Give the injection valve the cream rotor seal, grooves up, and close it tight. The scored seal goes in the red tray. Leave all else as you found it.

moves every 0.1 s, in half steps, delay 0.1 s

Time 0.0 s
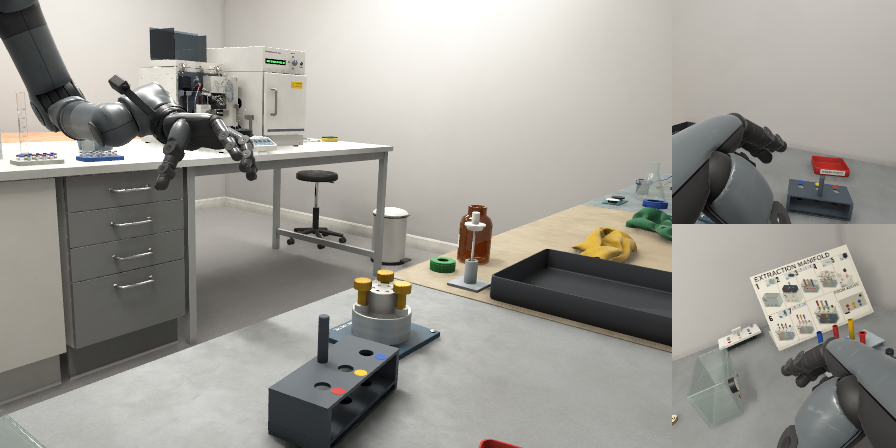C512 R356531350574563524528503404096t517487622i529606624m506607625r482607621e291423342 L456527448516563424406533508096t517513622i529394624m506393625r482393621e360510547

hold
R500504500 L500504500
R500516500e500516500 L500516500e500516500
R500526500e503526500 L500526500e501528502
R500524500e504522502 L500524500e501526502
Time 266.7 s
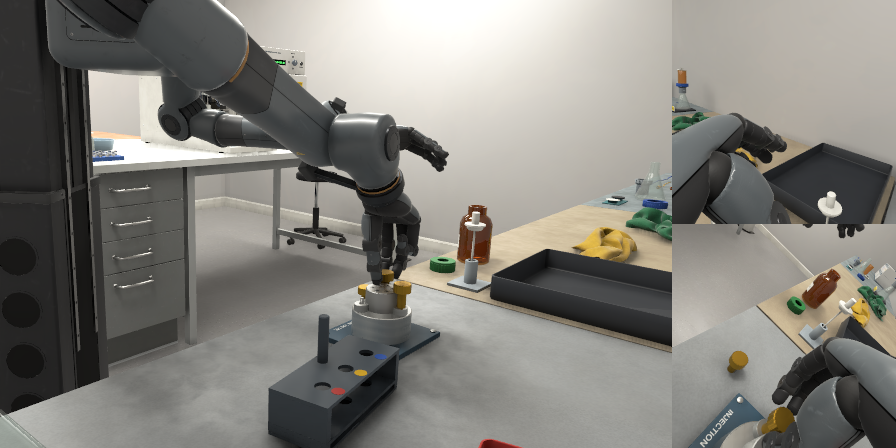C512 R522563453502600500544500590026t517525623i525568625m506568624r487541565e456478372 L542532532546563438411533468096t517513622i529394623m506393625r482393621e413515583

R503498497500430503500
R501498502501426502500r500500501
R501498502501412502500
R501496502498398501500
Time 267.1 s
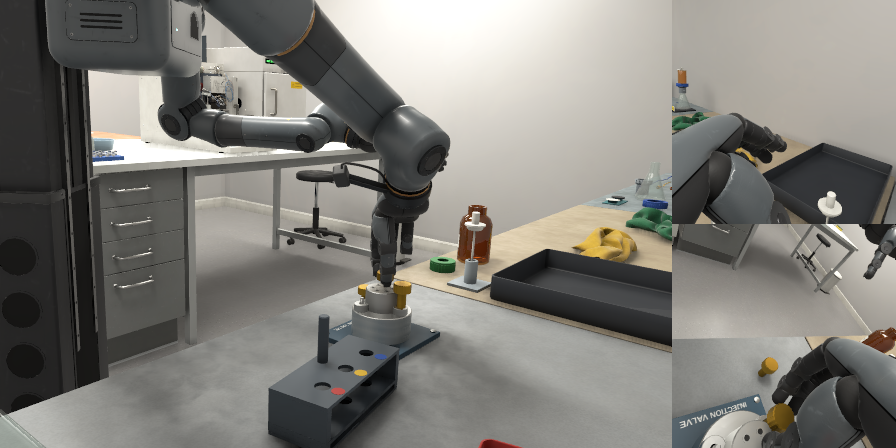C512 R522563452502600500491500600026t517525623i525568625m506568624r487541566e469471376 L542532532546563438411533468096t517513622i529394623m506393625r482393621e413515583

R501496504500390503500
R503498503500388503500e567516572
R503498503498388501500
R501498502498388501500
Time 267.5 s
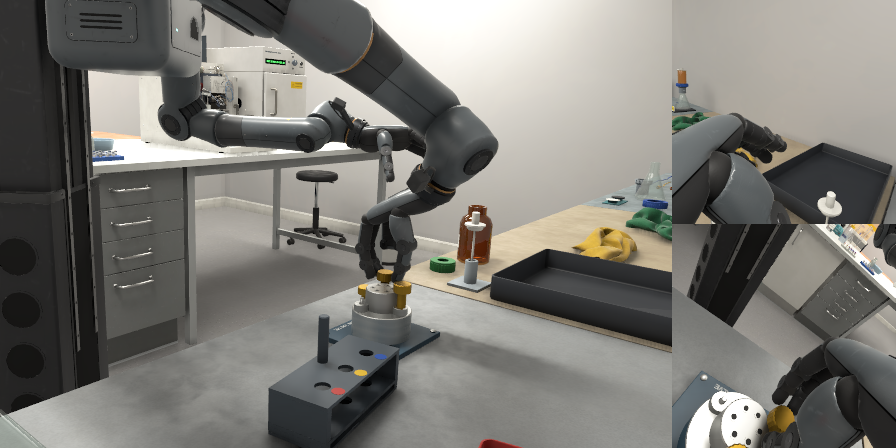C512 R523563452502600501421501562026t517525623i525568625m506568624r487541567e482476388 L542532532546563438411533468096t517513622i529394623m506393625r482393621e413515583

R501498502498390501500
R503498503497390500500e542494564
R503498503497388500500
R503498503497388500500
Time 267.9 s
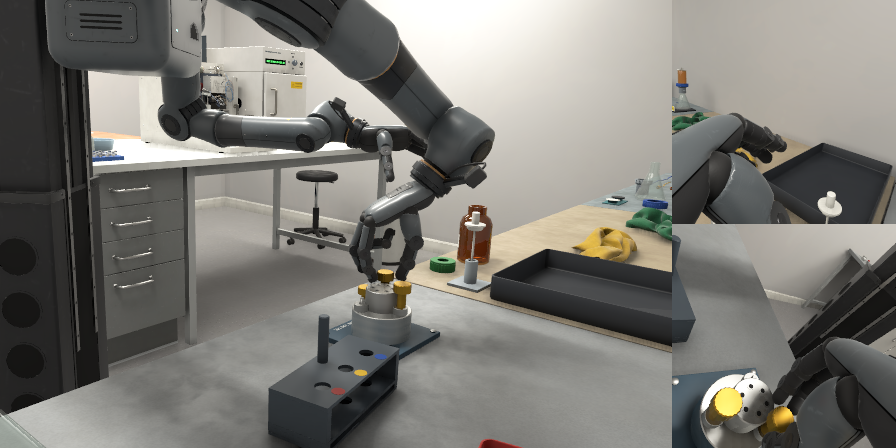C512 R523563453501600502401501484026t517525623i525568625m506568624r487541567e492476402 L542532532546563438411533468096t517513622i529394623m506393625r482393621e414515583

R500498503497388500500
R500498503497394500500e515480521
R500498503498430501500
R501498502500474500500
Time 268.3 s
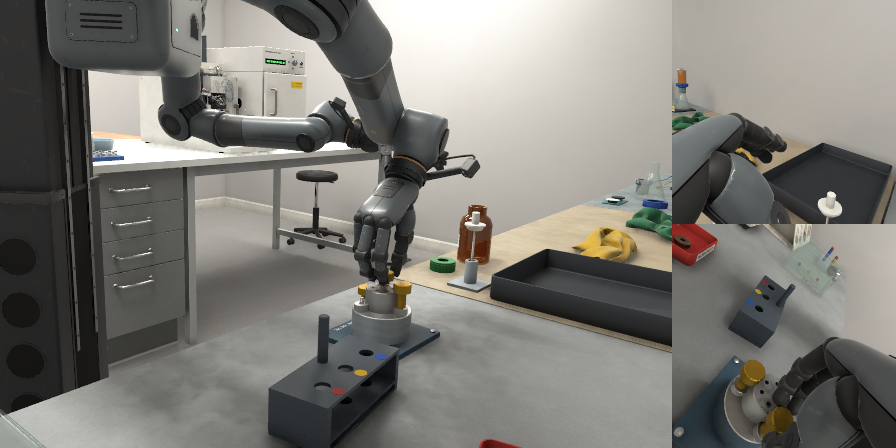C512 R523563453500600501442501419026t517525623i525568625m506568624r487541567e496474408 L542532532546563438411533468096t517513622i529394623m506393625r482393621e414515583

hold
hold
hold
R498500501
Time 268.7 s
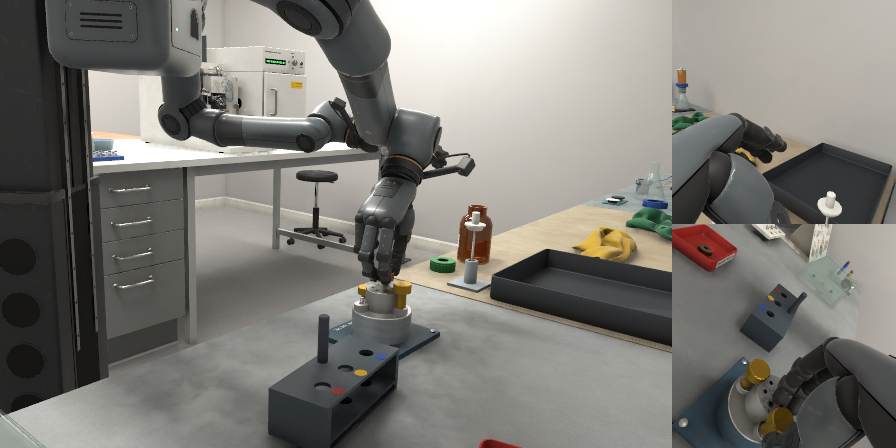C512 R523563453500600501446501416026t517525623i525568625m506568624r487541567e496473409 L542532532546563438411533468096t517513622i529394623m506393625r482393621e413515583

hold
R498502501
hold
hold
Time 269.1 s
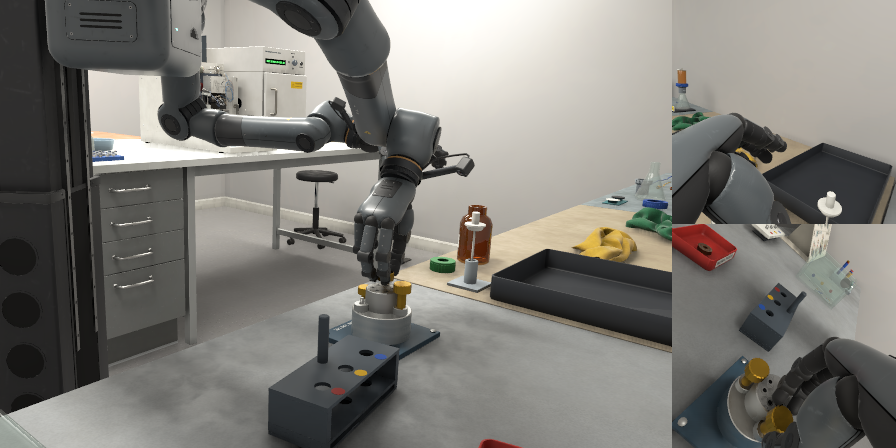C512 R523563454500600501446501416026t517525623i525568625m506568624r487541567e496473409 L542532532546563438411533468096t517513622i529394623m506393625r482393621e414515583

hold
Rt500505500i499494500m500496500
R497500500500502500500
Rm500496500
R500500500500504500500t501500500m500501500
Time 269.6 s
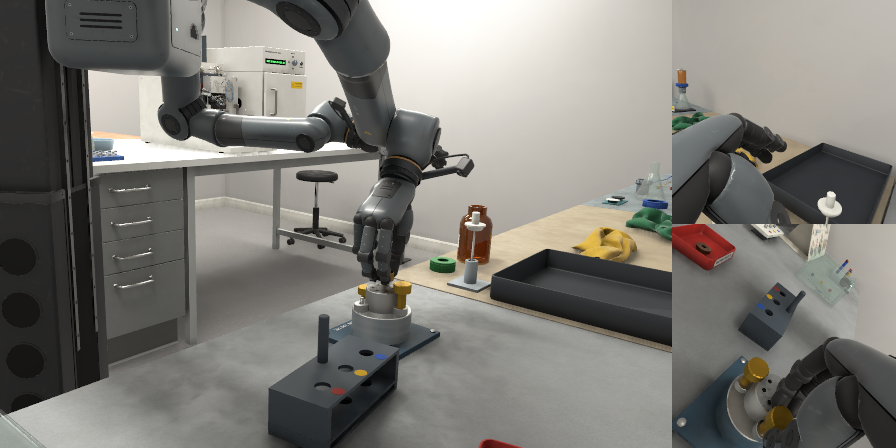C512 R523563453500600501445501416020t517528624i525564625m506565624r487541567e496473409 L542532532546563438411533468096t517513622i529394623m506393625r482393621e413515583

R500500500500510500500t502521493i499488496m500492496r500500498
R500500500500520500500t505540481i498478491m500482491r500500497
R500500500500554500500t508549471i498472487m500477488
R499498498500590500500t508545474i498474488m500480490r500500497
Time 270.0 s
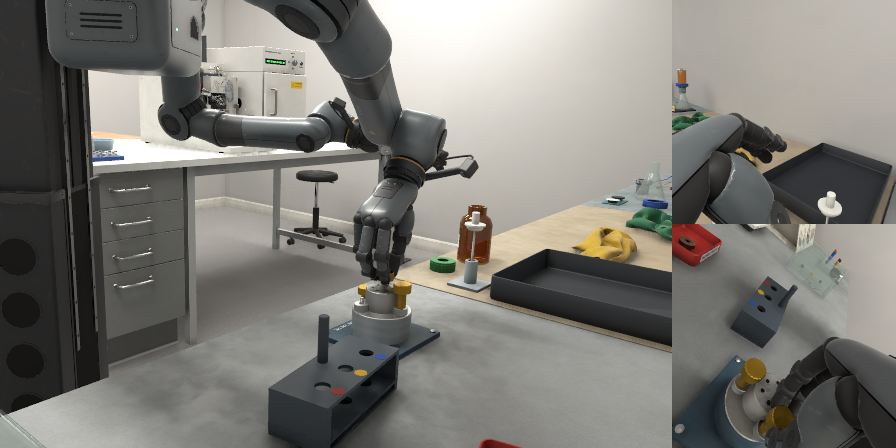C512 R523563453501600501435501424015t516531623i525563625m506563623r487541565e496474409 L542532532546563438411533468096t517513622i529394623m506393625r482393621e413515583

R497498497500608500500t507540480i498477490m500482492r500500497
R496498498500610500500t507537482i498478491m500483493e479506463
R496498498502608499500t507536483i498479492m500484493r500500497
R496500498502608499500t507532486i498481493m500486494
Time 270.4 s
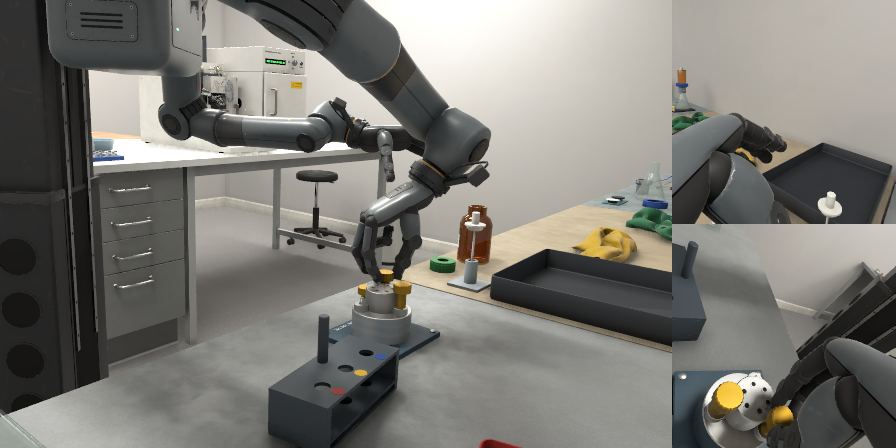C512 R523563453501600500400501495015t515531623i525563625m506563623r487541562e492477404 L542532532546563438411533468096t517513622i529394623m506393625r482393621e413515583

R494500500503610500500t506526490i499485495m500489496r500500497e458498433
R496500501503610500500t506521493i499487496m500491497r500501497
R496500501500608500500t505518494i499489496m500493497
R496500501500608500500t504516495i499490497m500495498
